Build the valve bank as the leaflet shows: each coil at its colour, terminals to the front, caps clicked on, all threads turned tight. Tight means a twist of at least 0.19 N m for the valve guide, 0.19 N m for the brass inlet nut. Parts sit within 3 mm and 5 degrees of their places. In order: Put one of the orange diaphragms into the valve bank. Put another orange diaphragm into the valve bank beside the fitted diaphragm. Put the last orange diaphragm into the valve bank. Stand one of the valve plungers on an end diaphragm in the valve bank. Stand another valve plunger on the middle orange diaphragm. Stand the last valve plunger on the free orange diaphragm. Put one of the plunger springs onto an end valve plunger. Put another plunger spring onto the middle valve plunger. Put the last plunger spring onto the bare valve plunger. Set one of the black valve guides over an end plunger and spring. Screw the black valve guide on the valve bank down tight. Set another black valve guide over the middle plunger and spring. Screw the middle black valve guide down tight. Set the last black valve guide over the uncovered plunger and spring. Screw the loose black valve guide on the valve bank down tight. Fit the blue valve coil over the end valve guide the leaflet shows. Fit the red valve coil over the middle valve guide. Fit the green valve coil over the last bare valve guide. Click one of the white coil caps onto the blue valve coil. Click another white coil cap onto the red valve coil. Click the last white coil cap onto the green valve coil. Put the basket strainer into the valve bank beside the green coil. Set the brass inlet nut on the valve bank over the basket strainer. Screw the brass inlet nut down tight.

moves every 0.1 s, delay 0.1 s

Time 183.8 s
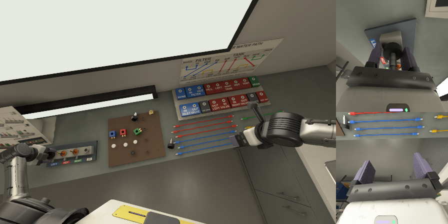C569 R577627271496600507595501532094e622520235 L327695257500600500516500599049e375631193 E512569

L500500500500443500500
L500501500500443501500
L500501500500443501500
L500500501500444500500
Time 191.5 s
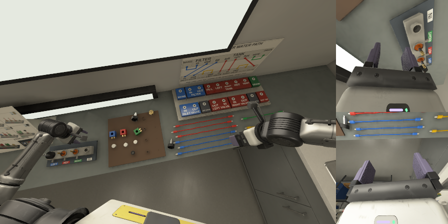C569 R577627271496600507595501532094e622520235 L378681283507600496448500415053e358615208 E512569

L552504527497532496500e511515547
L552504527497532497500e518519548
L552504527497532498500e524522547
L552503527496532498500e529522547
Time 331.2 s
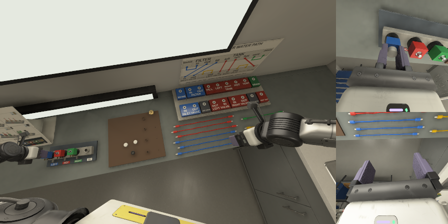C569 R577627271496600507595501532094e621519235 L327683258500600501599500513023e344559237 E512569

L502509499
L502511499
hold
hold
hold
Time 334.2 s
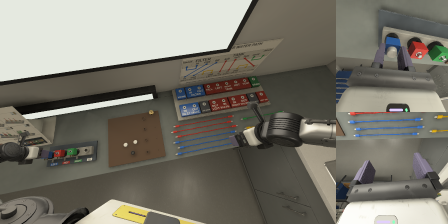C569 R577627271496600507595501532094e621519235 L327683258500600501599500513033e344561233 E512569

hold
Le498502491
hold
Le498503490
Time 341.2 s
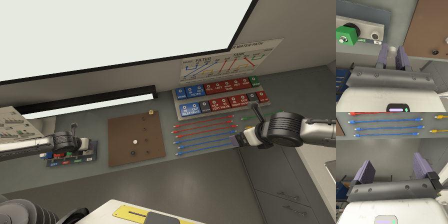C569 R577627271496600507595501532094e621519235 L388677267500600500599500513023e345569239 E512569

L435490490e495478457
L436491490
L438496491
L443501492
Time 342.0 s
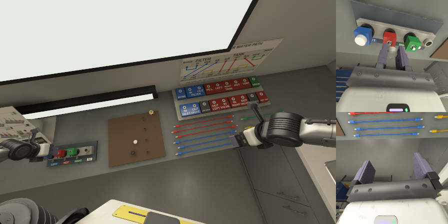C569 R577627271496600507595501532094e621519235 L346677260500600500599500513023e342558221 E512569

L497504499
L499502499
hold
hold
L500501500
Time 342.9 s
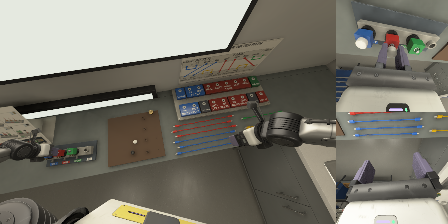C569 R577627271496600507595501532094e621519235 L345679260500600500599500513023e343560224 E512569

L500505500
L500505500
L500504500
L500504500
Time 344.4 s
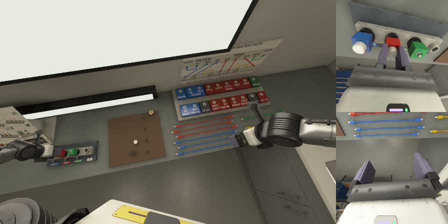C569 R577627271496600507595501532094e621519235 L345683260500600500599500513023e343562227 E512569

hold
hold
L502509499
hold
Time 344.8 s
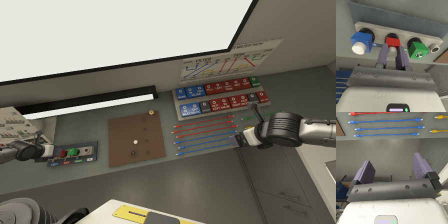C569 R577627271496600507595501532094e621519235 L345684260500600500599500513023e343562228 E512569

hold
L501505500
L501501500
L500499500
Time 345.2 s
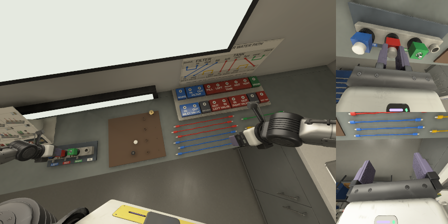C569 R577627271496600507595501532094e621519235 L345684260500600500599500513023e343562228 E512569

L500498500
hold
hold
L500500500
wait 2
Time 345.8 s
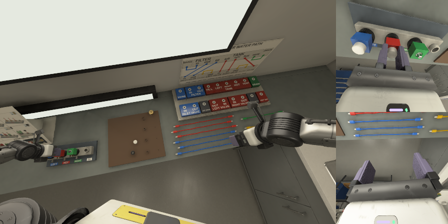C569 R577627271496600507595501532094e621519235 L345683260500600500599500513023e343562228 E512569

hold
L500500500500500500510
hold
hold
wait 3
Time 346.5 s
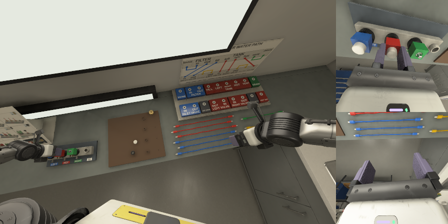C569 R577627271496600507595501532094e621519235 L345683260500600500599500513033e343562228 E512569

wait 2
L501488500
L506477501
L521474503
L540481507500500500505
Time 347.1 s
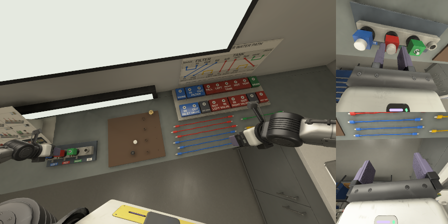C569 R577627271496600507595501532094e621519235 L345679260500600500599500513033e342559224 E512569

L554492510
L561501511e500514515
L563508511
L563511511
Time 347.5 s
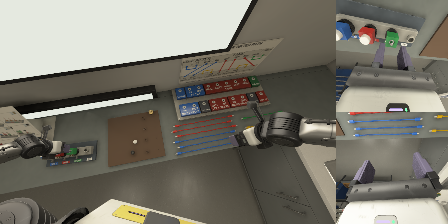C569 R577627271496600507595501532094e621519235 L362674263500600500599500513033e343560225 E512569

L563512511
L563512511
L563512510
L562512511e521531552
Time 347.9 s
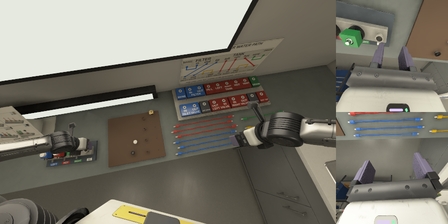C569 R577627271496600507595501532094e621519235 L391679268500600500599500513038e345570241 E512569

L562512511e527531554
L562512511
L562513510
L561514510
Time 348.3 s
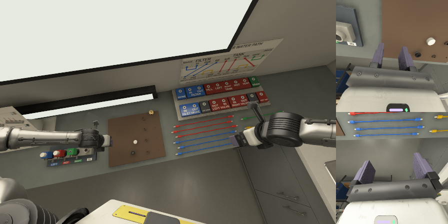C569 R577627271496600507595501532094e621519235 L417684272500600500599500513038e356584263 E512569

L559516510e544533541
L554518509
L540518507
L524517504
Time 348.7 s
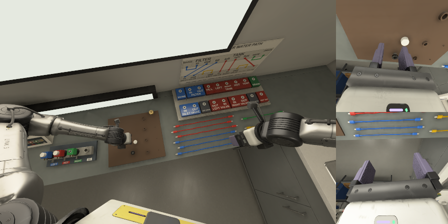C569 R577627271496600507595501532094e621519235 L441690276500600500599500513038e374598279 E512569

L511512502
L505507501
L502503500
hold
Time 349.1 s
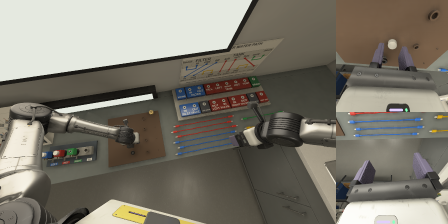C569 R577627271496600507595501532094e621519235 L448696277500600500599500513038e381603282 E512569

L500500500
hold
L500501500
L500508500
L500516500
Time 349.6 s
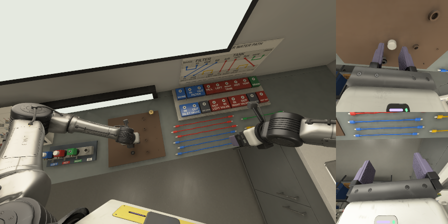C569 R577627271496600507595501532094e621519235 L448696277500600500599500513038e381604282 E512569

L500518500
L500515500
L500509500
hold
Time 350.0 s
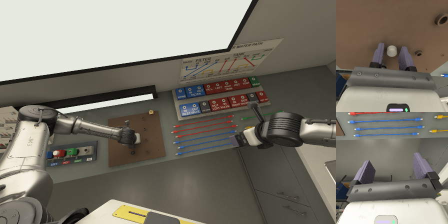C569 R577627271496600507595501532094e621519235 L448703277500600500599500513038e383607282 E512569

hold
L500499500500500500462
hold
L500500500
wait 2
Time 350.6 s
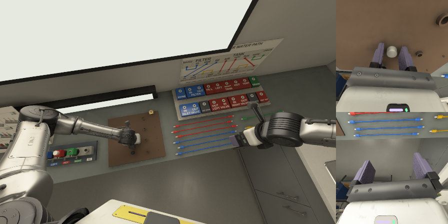C569 R577627271496600507595501532094e621519235 L449703277500600500599500513035e383608282 E512569

hold
hold
hold
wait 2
L497489500e496491502
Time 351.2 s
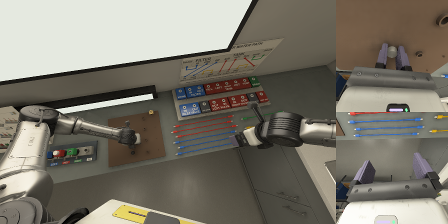C569 R577627271496600507595501532094e621519235 L449703277500600500599500513023e383608282 E512569

L491478499e487483500
L473472496e472475490
L455473492e459469478
L442476489e452464468
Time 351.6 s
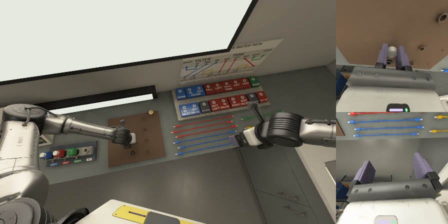C569 R577627271496600507595501532094e621519235 L441695276500600500599500513023e378602280 E512569

L437480489e453463460
L435484488e456463454
L434485488e461462451
L434486488
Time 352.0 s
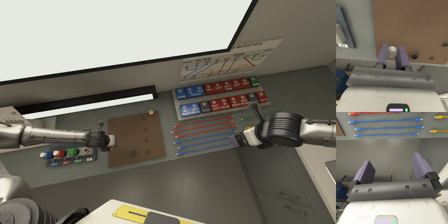C569 R577627271496600507595501532094e621519235 L415687272500600500599500513023e358587265 E512569

L434485488
L434486488
L435486489
L436488489
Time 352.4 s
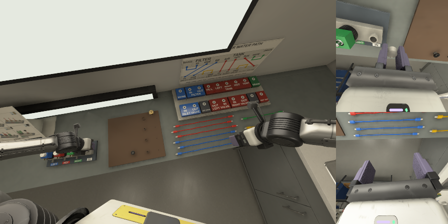C569 R577627271496600507595501532094e621519235 L388681267500600500599500513023e346572243 E512569

L440490489
L453496492e496487474
L469501495
L483503497
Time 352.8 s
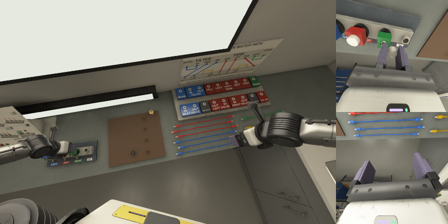C569 R577627271496600507595501532094e621519235 L366677263500600500599500513023e343562227 E512569

L490502498
L495501499
L497501500
hold
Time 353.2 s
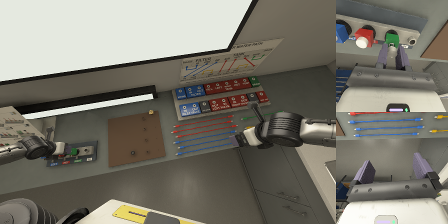C569 R577627271496600507595501532094e621519235 L362678262500600500599500513023e343561226 E512569

hold
hold
L501501500
L501503500
L500504500
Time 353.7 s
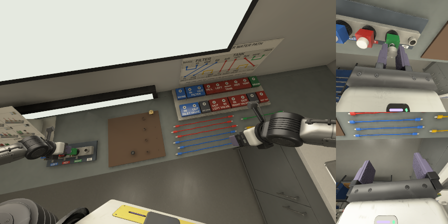C569 R577627271496600507595501532094e621519235 L362678262500600500599500513023e343561226 E512569

L500505500
L500505500
L500504500
L500504500
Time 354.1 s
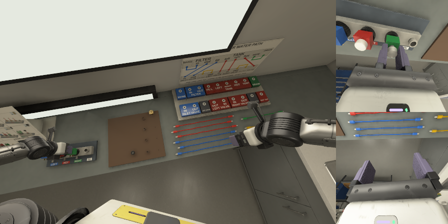C569 R577627271496600507595501532094e621519235 L362680262500600500599500513023e343563228 E512569

L500504500
L500505500
L500507500
L501500500
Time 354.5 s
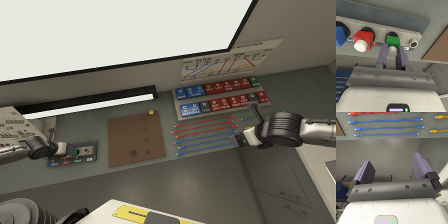C569 R577627271496600507595501532094e621519235 L362682262500600500599500513023e343563229 E512569

hold
L500496500
hold
hold
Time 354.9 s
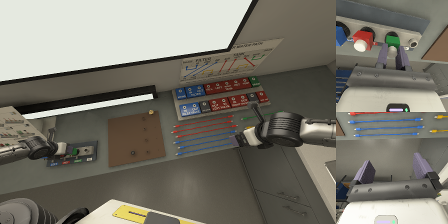C569 R577627271496600507595501532094e621519235 L362681262500600500599500513023e343563228 E512569

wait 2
L500499500
L500497500
hold
L499499499
L499502499
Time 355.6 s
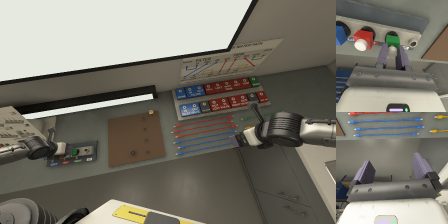C569 R577627271496600507595501532094e621519235 L362680262500600500599500513023e343562228 E512569

L499504500
L500505501
L500505500
L500500500
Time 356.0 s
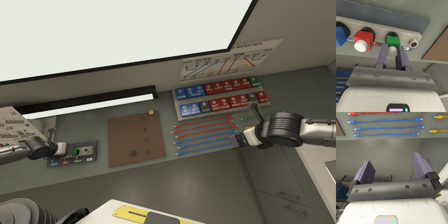C569 R577627271496600507595501532094e621519235 L362681262500600500599500513023e343563228 E512569

L500500499
hold
hold
L500500500
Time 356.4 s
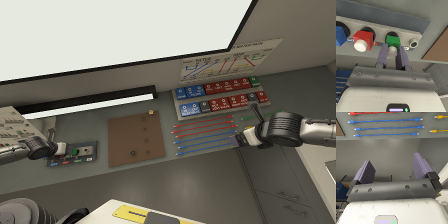C569 R577627271496600507595501532094e621519235 L362681262500600500599500513023e343563228 E512569

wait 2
L500499500
L500498500
L500497499
hold
L501501499
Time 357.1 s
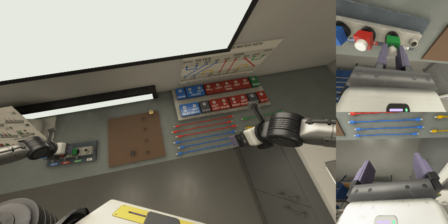C569 R577627271496600507595501532094e621519235 L362680262500600500599500513023e343562228 E512569

L501503500
L500504500
L500505500
L500505499
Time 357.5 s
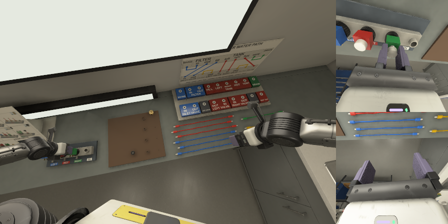C569 R577627271496600507595501532094e621519235 L362681262500600500599500513023e343563228 E512569

L500504499
L500503499
hold
hold
